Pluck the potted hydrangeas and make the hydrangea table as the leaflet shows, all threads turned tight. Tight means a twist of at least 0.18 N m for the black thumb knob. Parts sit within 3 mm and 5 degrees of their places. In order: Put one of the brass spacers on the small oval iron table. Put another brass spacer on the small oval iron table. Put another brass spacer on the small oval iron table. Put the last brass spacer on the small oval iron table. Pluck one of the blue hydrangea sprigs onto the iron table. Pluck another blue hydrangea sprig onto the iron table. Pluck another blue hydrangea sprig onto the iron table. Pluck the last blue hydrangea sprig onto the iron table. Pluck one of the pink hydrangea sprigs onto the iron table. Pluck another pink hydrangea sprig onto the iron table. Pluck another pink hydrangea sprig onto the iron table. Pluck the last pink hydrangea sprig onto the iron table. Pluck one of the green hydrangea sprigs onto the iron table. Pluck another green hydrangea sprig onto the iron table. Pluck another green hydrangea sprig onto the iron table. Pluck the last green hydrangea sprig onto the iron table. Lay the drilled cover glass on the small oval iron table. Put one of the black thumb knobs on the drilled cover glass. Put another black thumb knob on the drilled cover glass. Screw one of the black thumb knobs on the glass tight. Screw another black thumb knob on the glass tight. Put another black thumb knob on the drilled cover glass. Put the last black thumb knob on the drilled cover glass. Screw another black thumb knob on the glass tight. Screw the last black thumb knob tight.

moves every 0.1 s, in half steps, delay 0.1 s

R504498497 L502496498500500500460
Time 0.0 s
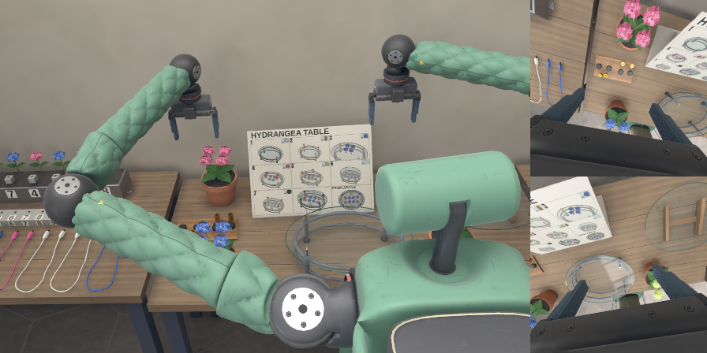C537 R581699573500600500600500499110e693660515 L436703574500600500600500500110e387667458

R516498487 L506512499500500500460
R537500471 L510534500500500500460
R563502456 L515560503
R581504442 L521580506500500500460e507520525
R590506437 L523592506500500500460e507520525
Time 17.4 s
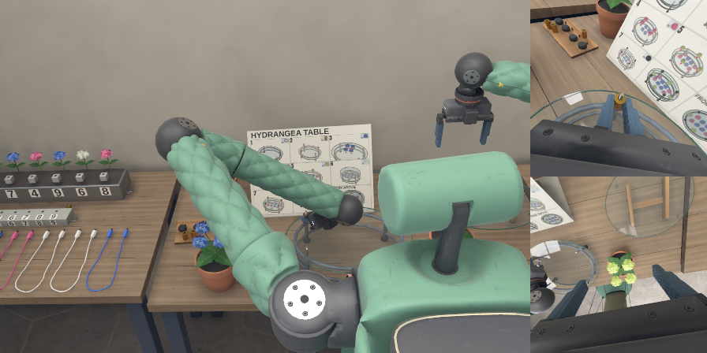C537 R622702544500600500600500499110e731668485 L515769553450561561577500564016e436668515

hold
L498492498
L498470498
L498446498e489472486
L492430501500502500500e481462475
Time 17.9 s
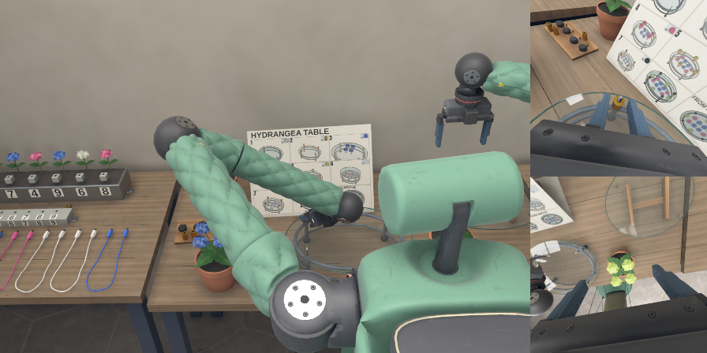C537 R622702544500600500600500499110e731668485 L514766553450562561577500564030e435667514

L483428505498504498500e469462463
L462458513487510496500e444480449
L443492521479516494500e407524436
L428514528476520492500e395556428
L422526529474522493500e399568425
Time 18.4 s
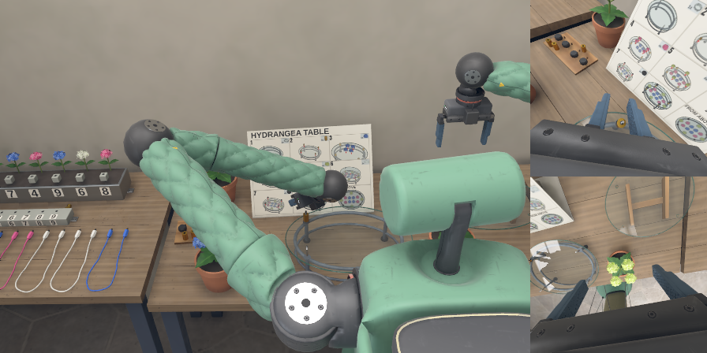C537 R622702544500600500600500499110e731668485 L505755557458570558583504556030e420661501

L422526529474522493500e409568425
L424526526474522493500
L422528529474524491500
L424526528474524491500
L424526528474522493500
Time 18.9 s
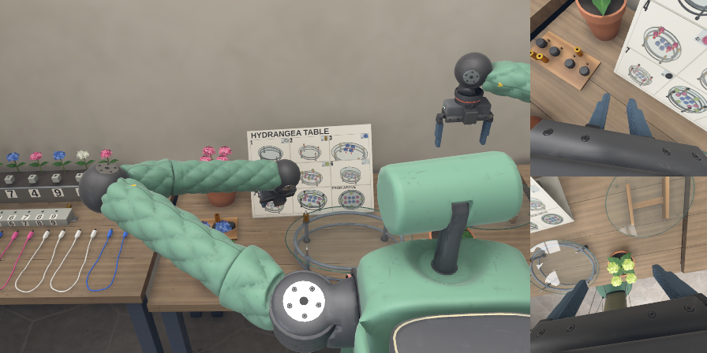C537 R621702544500600500600500499110e731668485 L484763565475586545593508535030e397676479

L422526529472522493500e471536465
L422524527472524493500
L421524525474524493500
L424524526474522493500
L423524524474522493500
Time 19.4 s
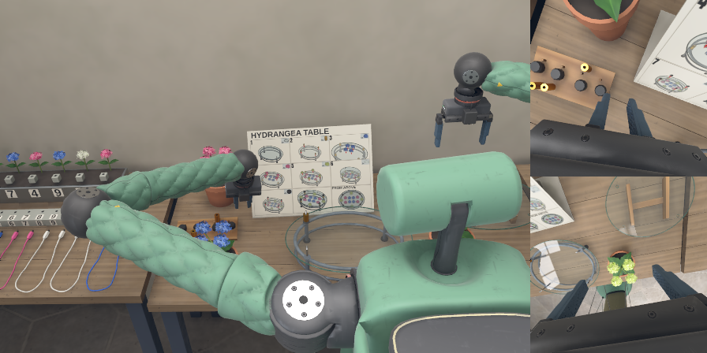C537 R621702544500600500600500499110e731668485 L462771573490596525599507512030e388683467

L422522527472524493500
L423522524474522493500e513508526
L435518522479520494500e516504530
L452512515483516497500e518502533
L473506507490508500500e515504528
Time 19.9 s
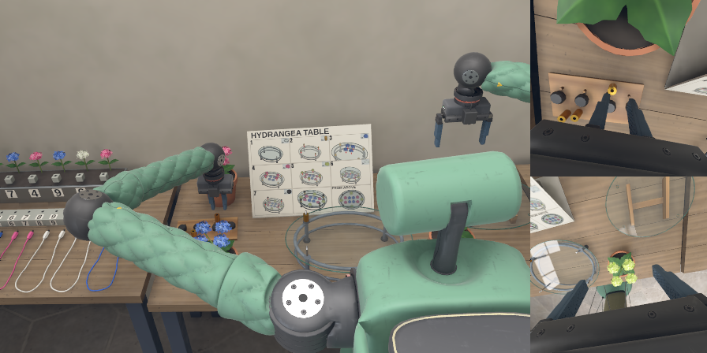C537 R621702544500600500600500499110e731668485 L442778580500600503600500491030e388686468

hold
L502496498500500500500
hold
hold
L502496498
hold
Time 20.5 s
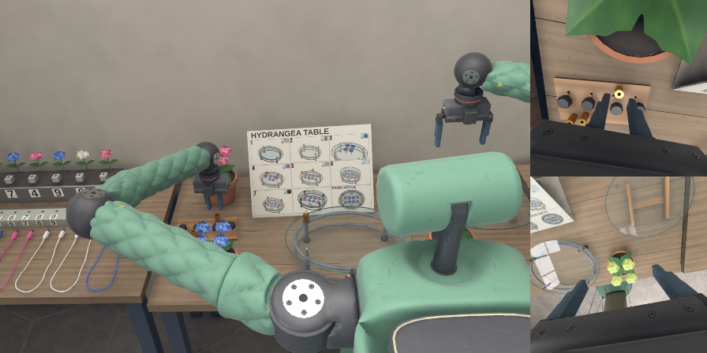C537 R621702544500600500600500499110e731668485 L439779581500600500599500489030e389687470

hold
L504494497
hold
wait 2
L502512498
L502528498
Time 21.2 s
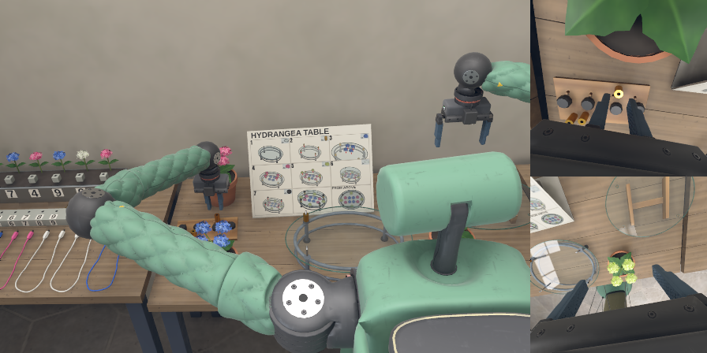C537 R621702544500600500600500499110e731668485 L440779581500600500599500489030e389687470

L502534498
L502532498
L502528498
L502518498
L502506498
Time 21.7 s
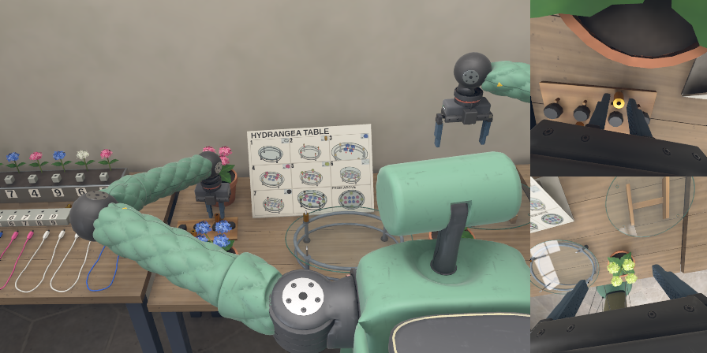C537 R621702544500600500600500499110e731668485 L440788581500600500599500489030e390690472

hold
hold
L502496498500500500470
hold
hold
hold
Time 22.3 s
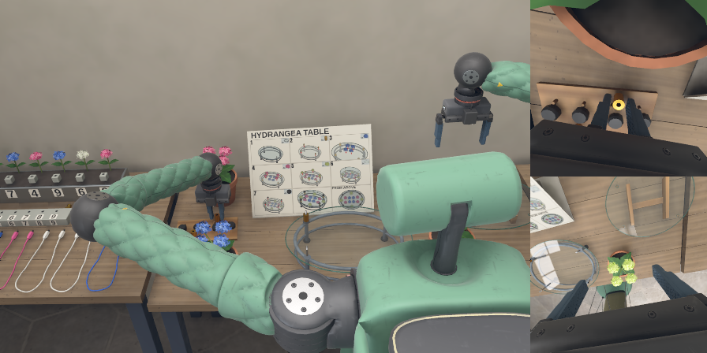C537 R621702544500600500600500499110e731668485 L440789581500600500599500489018e390690472

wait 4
L504470497e508488513
L511444494
L537430481
L563436466
L580448459e508478509
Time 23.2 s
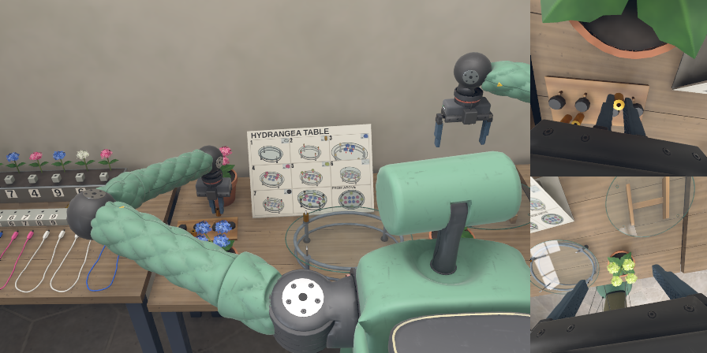C537 R621702544500600500600500499110e731668485 L443780579500600500599500489017e389687470

L589462453
L593470452
L592476450
L594478450e522484532
L594480450e525480536
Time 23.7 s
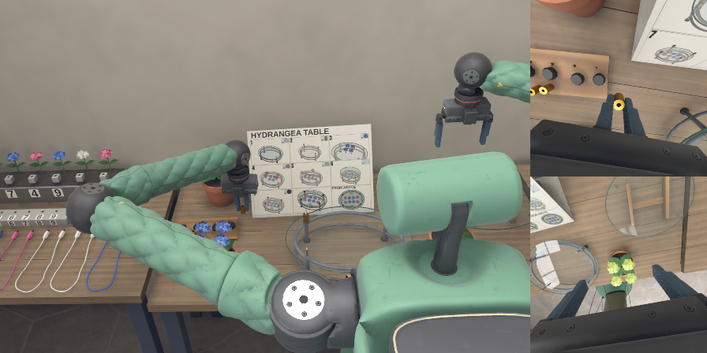C537 R621702544500600500600500499110e731668485 L467771567500600500599500489017e390683471

L596480450e528484540
L594482450e530488543
L592480450e533486545
L592480450e537484548
L594480450e542482551
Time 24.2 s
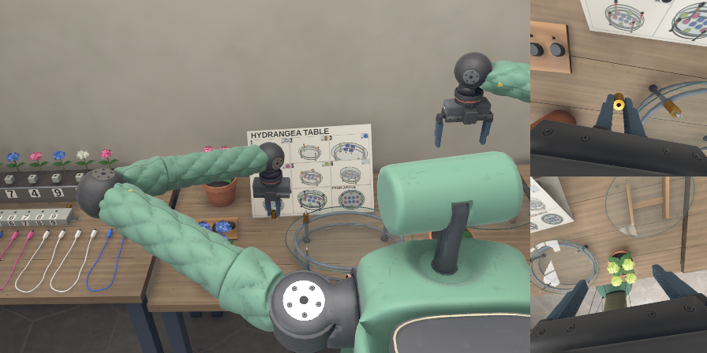C537 R621702544500600500600500499110e731668485 L492766554500600500599500489017e396678478

L595480452e547480554
L594480450
L592480450
L592480450
L592482450e566478561
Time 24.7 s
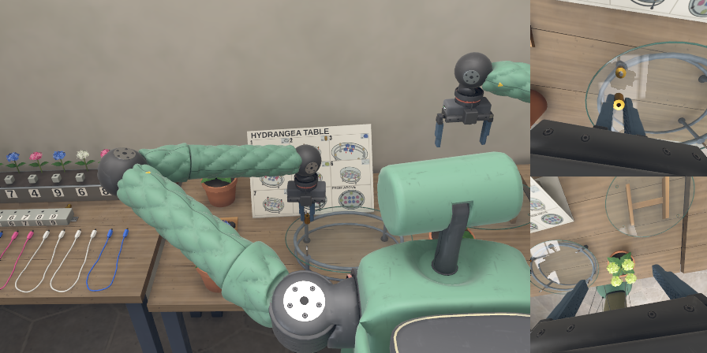C537 R621702544500600500600500499110e731668485 L518761541500600500599500489017e407672491

L594482450e573474562
L591480453
L594480448
L592480450e584482558
L591482451e588480555
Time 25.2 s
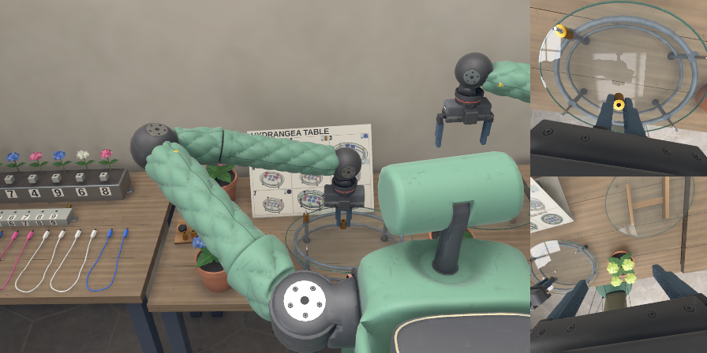C537 R622702544500600500600500499110e731668485 L544757528500600500599500489017e425665506

L591480451e587482551
L591482451e588486549
L587482451e592486544
L572484460
L550488472
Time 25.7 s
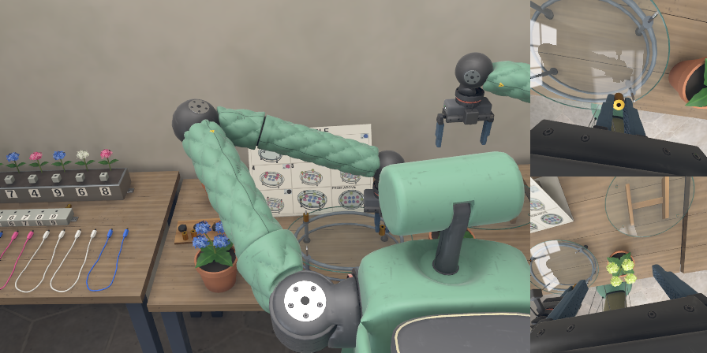C537 R622702544500600500600500499110e731668485 L569752514500600500599500489017e450658519

L525494483
hold
hold
hold
hold
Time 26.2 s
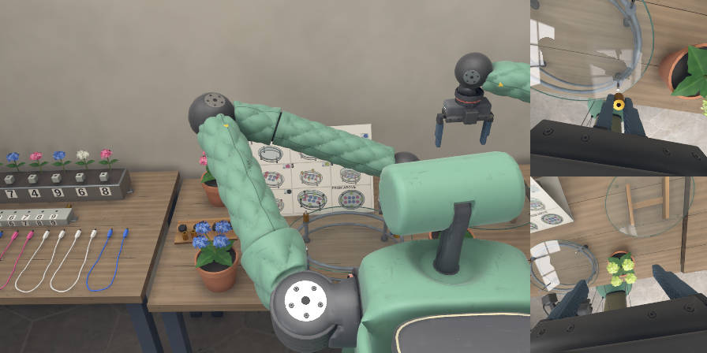C537 R621702544500600500600500500110e731668485 L576751511500600500599500489017e457657522

hold
L498498498
L496498499
hold
hold
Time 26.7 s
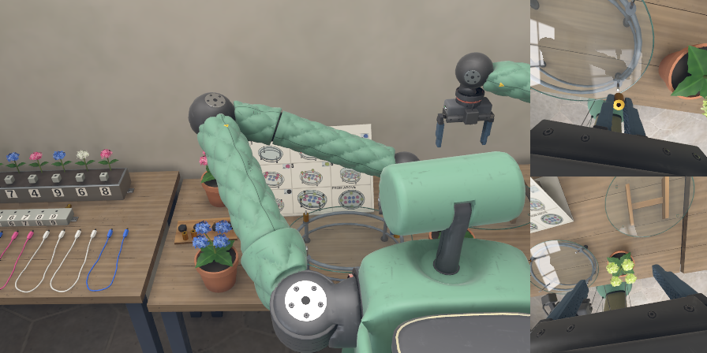C537 R622702544500600500600500499110e731668485 L576751511500600500599500489017e457657522

hold
hold
L498516498
L498536498
L498536498
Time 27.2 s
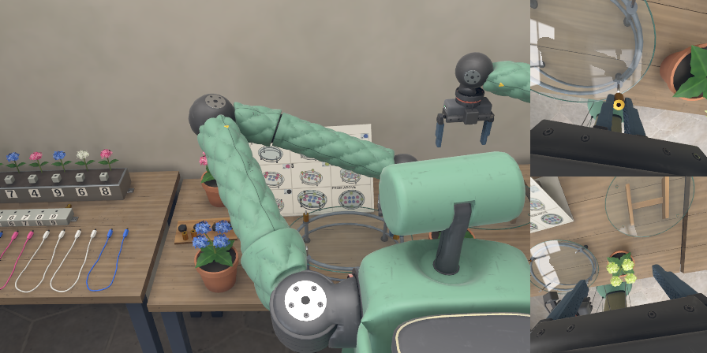C537 R622702544500600500600500499110e731668485 L575754511500600500599500489017e457658522

L498524498
L500516498
L500512498
hold
hold
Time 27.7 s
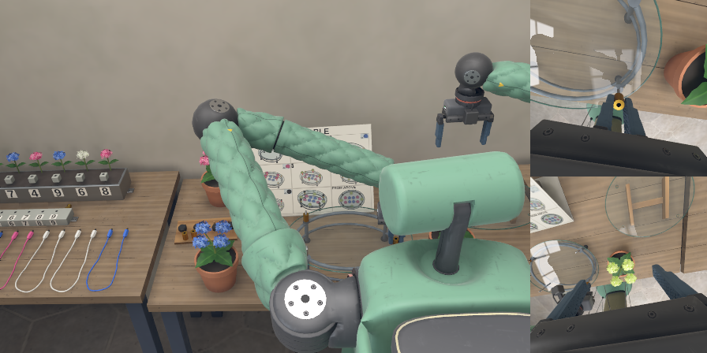C537 R622702544500600500600500499110e731668485 L576761511500600500599500489017e458663525

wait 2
L497504496
L497510496
L498512498e507510505
L498512498
L500508498
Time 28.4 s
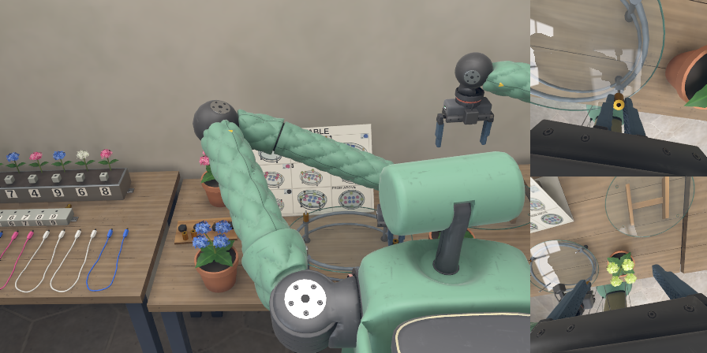C537 R622702544500600500600500499110e731668485 L575763511500600500599500489017e459663525

hold
hold
L498504500500516500500
L498500502500532500500
L498496500500536500500
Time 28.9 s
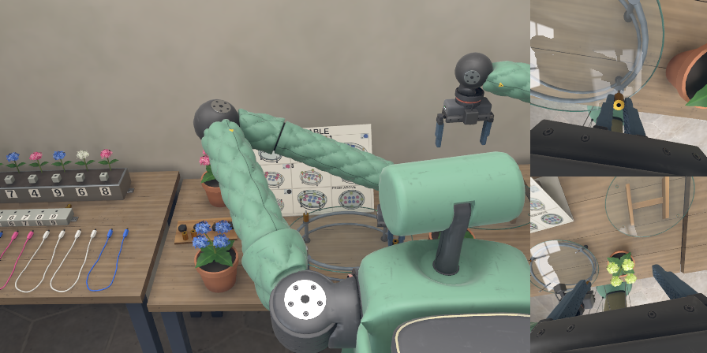C537 R622702544500600500600500499110e731668485 L575763511500600500599500484017e459664525

L496494499500530500500
L495494497502506500500
L495496497502480500500e502498500
L497496496500466500500
L497496494500462502500
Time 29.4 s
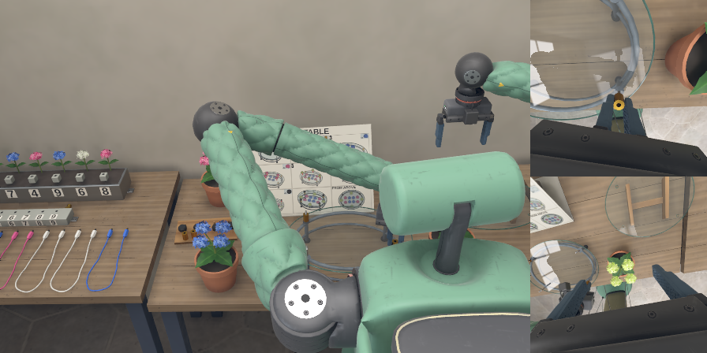C537 R622702544500600500600500499110e731668485 L575763511500600500596500472017e458664525

L499496494500462502500
L499496496500468500500
L499496496500494500500
L500496498500522500500e503506504
L502498498500534500500
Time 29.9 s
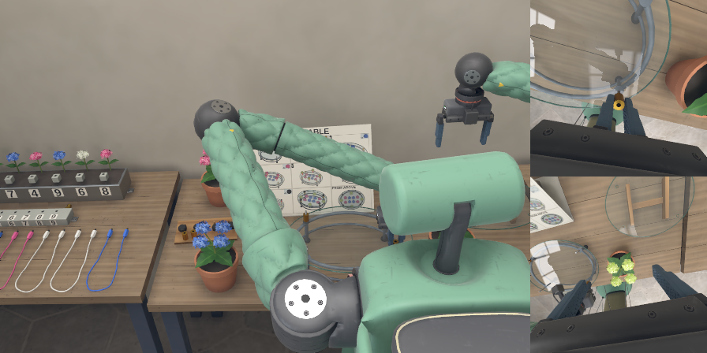C537 R622702544500600500600500499110e731668485 L575763511500600501600500497017e459663525

L500498500500532500500
L500498500500506500500
L498498500500480498500
L498500498500480498500
L497504496
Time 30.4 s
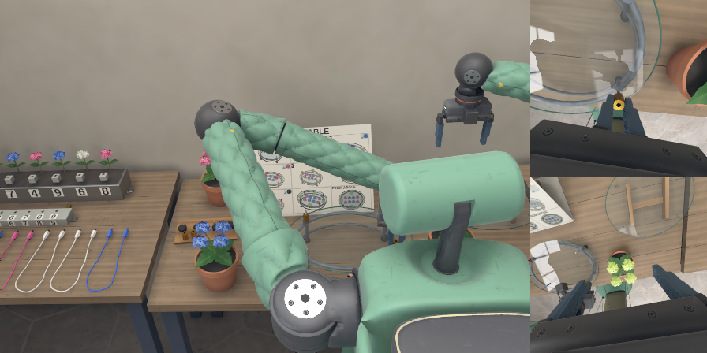C537 R622702544500600500600500499110e731668485 L576763511500600500599500486017e459664525

hold
hold
hold
L498508498e505506503
L498518498
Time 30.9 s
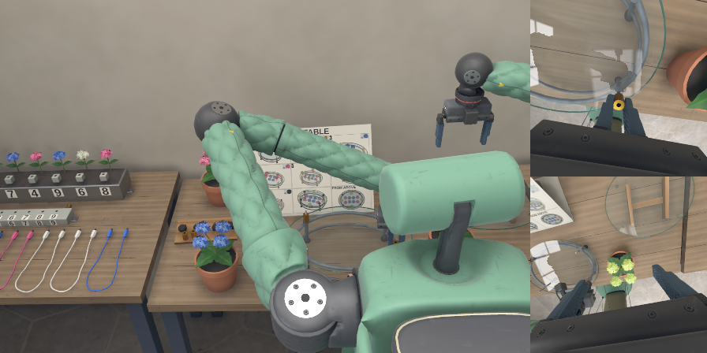C537 R622702544500600500600500499110e731668485 L576764511500600500599500489017e459665525

L498522498
L498520498
L498510498
L499502496500500500513
L499498496
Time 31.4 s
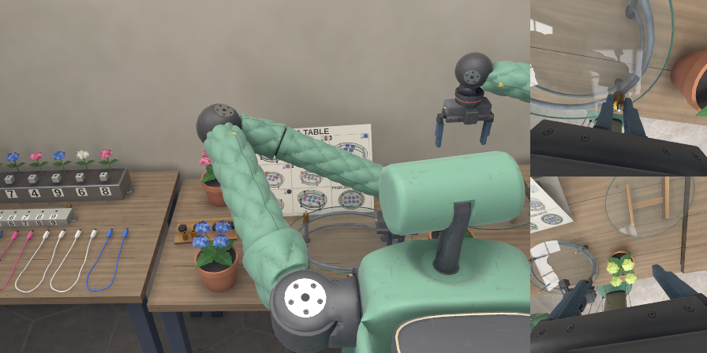C537 R622702544500600500600500499110e731668485 L575769511500600500599500489017e460667527

hold
hold
L498494498
L498470498
L498444498
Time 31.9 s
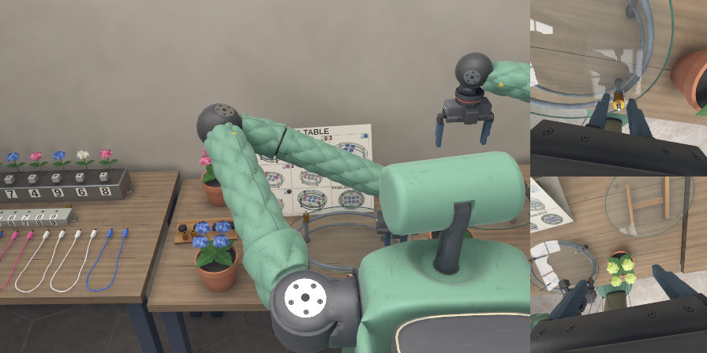C537 R622702544500600500600500499110e731668485 L575768511500600500599500489030e460667527

L490420502e480462479
L476408504500502500500e462454468
L450418513500506500500
L423440522500512500500
L407470527500514500500
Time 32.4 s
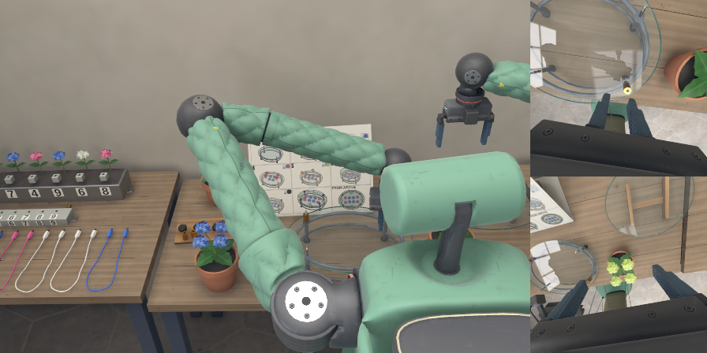C537 R622702544500600500600500500110e731668485 L568748514500600500599500486030e450656519

L400488531500514500500e403520447
L402504530500512500500e411526447
L404512530500512502500e415532449
L400516531500512502500e419540446
L398518531500512502500e420540442
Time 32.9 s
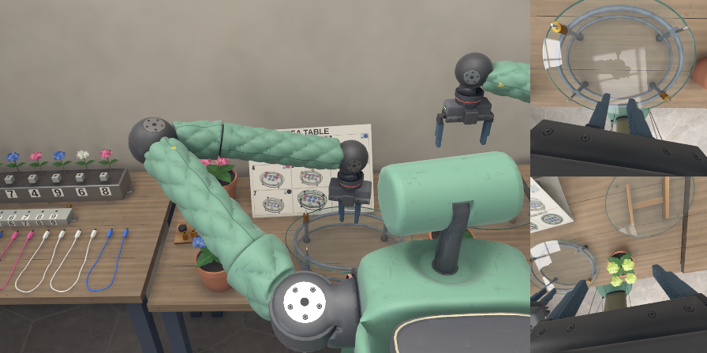C537 R622702544500600500600500499110e731668485 L541748522500600500596500473030e423661503

L402518530500512500500e428538442
L400518531500512500500e432538439
L402518530500514502500e436536441
L404518528500514502500e445538443
L404518530500512502500e451532444
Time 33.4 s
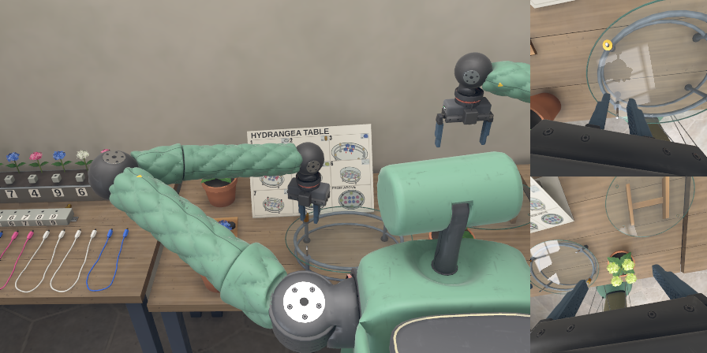C537 R621702544500600500600500499110e731668485 L514753531500600500592500461030e402671485

L402518532502512500500e455528441
L402516530502512500500
L404514530500512502500
L404518530500512502500
L404518530500514502500e474524458
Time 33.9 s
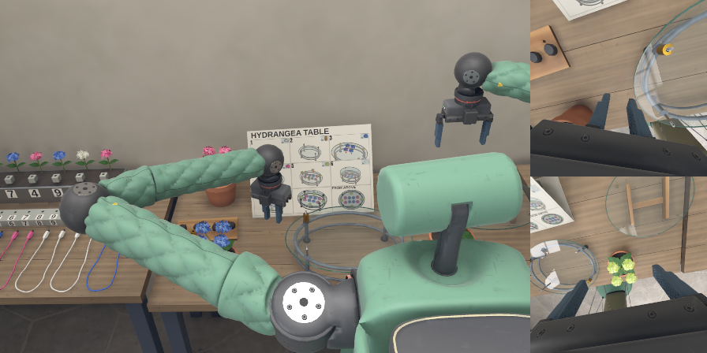C537 R621702544500600500600500499110e731668485 L487759540500600500587500451030e388680467

L404518530500514502500e479518463
L406516532500512502500e482520469
L406516530500512500500e487520474
L406516530500512500500e490514477
L402516530502512502500e490516477
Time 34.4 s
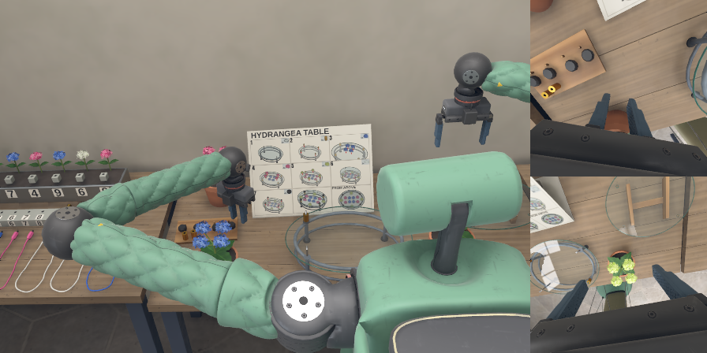C537 R621702544500600500600500499110e731668485 L460765549500600499580499440030e381686454

L406516530502510502500e493514485
L406518530500508502500e497512494
L408520531500510502500e500506502
L406526532500512500500e501508504
L412530529502514500500e501510506
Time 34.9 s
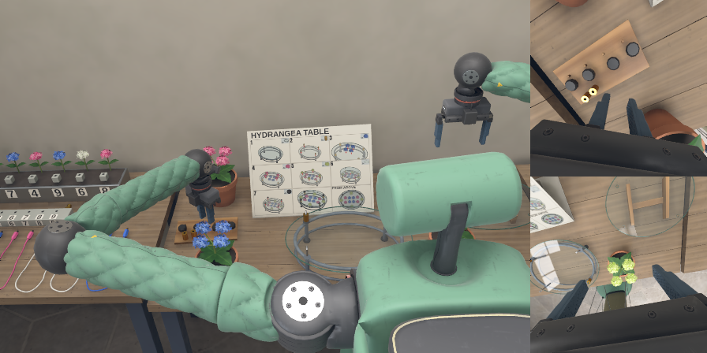C537 R621702544500600500600500499110e731668485 L433771558500600500573500432030e378690447

L440532517502514502500
L469532508500512502500
L490518502500508502500
L498504500
hold
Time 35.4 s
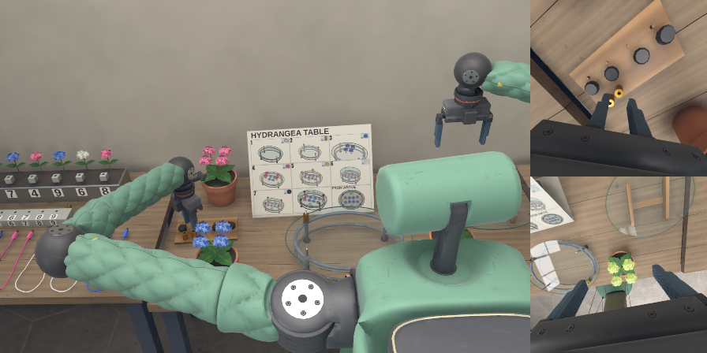C537 R621702544500600500600500499110e731668485 L421779562500600500566500425030e378692446

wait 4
L504494497
hold
hold
hold
L502512498
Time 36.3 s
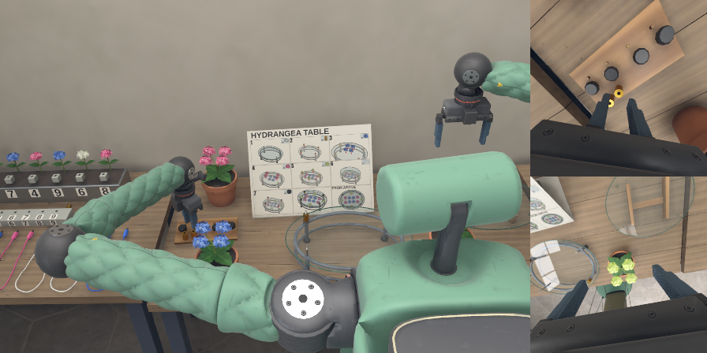C537 R621702544500600500600500499110e731668485 L421779562500600500566500425030e378692446

L504528497
L502536498
L502534498
L502528498
L502518498
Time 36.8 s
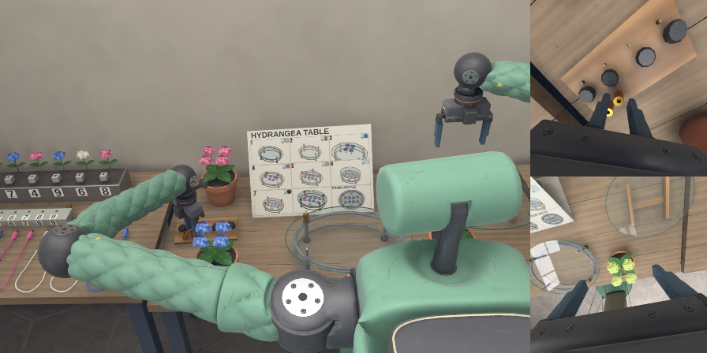C537 R621702544500600500600500499110e731668485 L421787562500600500566500425030e378694448

L502506498
hold
L504496497500500500470
hold
L502496500
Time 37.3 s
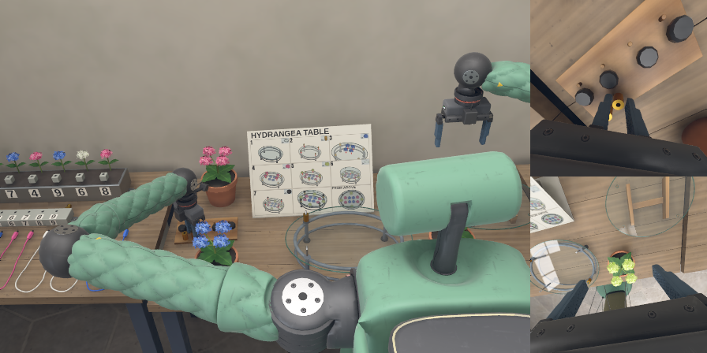C537 R621702544500600500600500499110e731668485 L421789562500600500566500425017e379695448

hold
hold
L502496498
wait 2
L502468498e503488508
L508438497e503482506
L534420496e503480506
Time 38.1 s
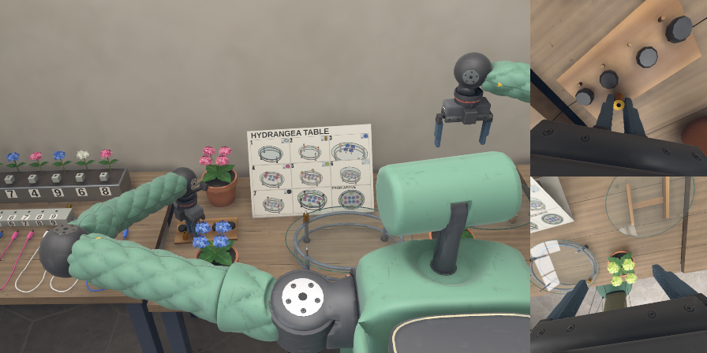C537 R621702544500600500600500499110e731668485 L421787562500600500566500425017e379694448

L564420492e507478517
L588430492e512478530
L600448492e519478545
L606466492e522480553
L610472490e525480556
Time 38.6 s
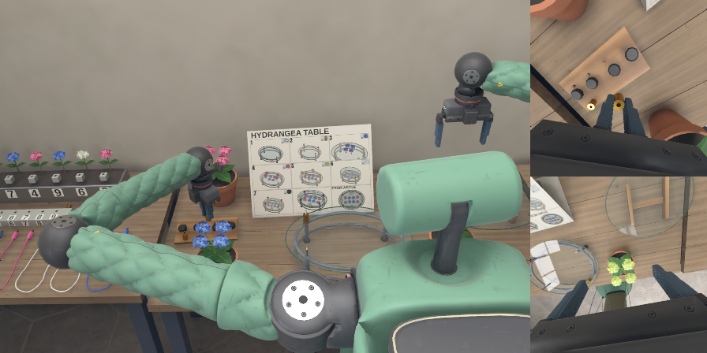C537 R621702544500600500600500499110e731668485 L439769560499600500566501425017e380688451

L610474490e527480560
L612476489e532476565
L612478489e537474568
L612476489e542474572
L612476489e544478573
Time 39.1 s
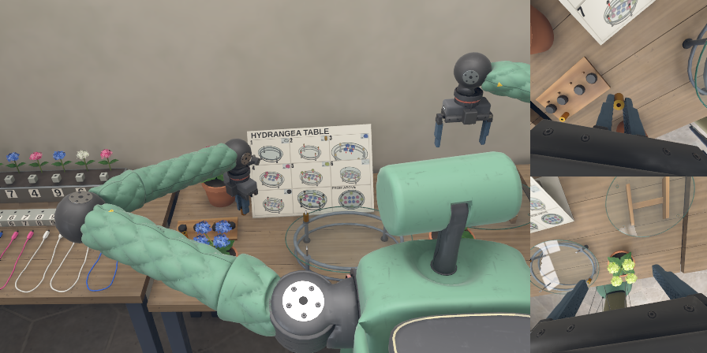C537 R621702544500600500600500499110e731668485 L469763558499600500566501425017e387682465

L612478489e548478574
L610480490e553478576
L610478490e557478575
L612476489e563474576
L608478490e567480575
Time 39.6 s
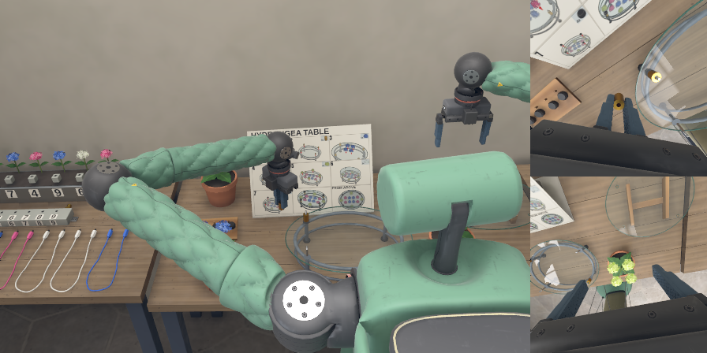C537 R621702544500600500600500499110e731668485 L499758556499600500566501425017e400675483

L608478490e571480574
L610478490e572482572
L610478490e578482571
L610478490e582482568
L610478490e585482566
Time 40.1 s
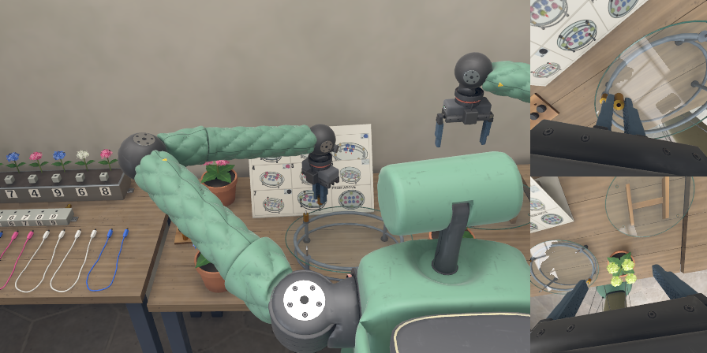C537 R621702544500600500600500499110e731668485 L529753554499600500566500425017e418668501

L608480488e587486561
L608480488e592486558
L608482490e596490555
L608486490e597496553
L602494489e592502548
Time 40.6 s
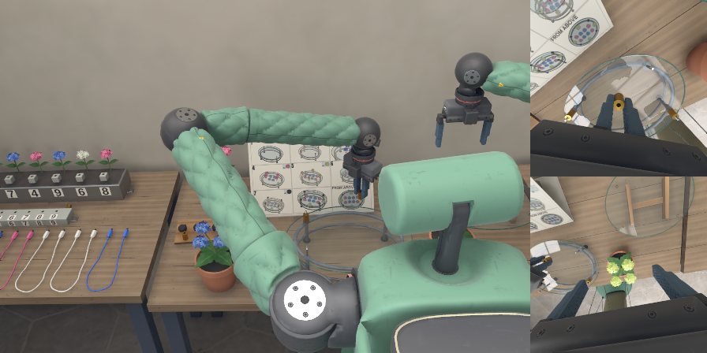C537 R622702544500600500600500499110e731668485 L560748551499600500566500425017e442662517

L576508492e572512537
L542522494e546520526
L514516497
L502502498
hold
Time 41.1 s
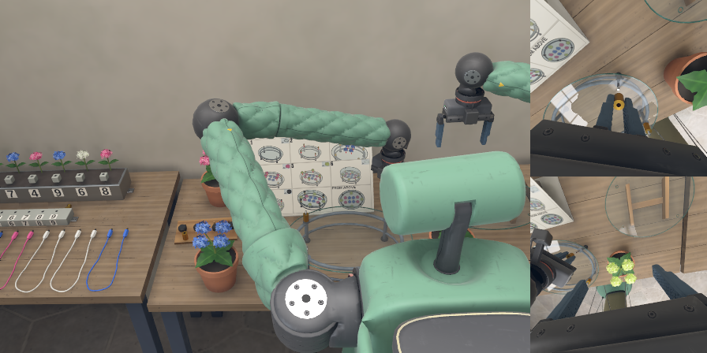C537 R622702544500600500600500500110e731668485 L577751550499600500566500425017e458662524

hold
hold
hold
L496498499
L494498499
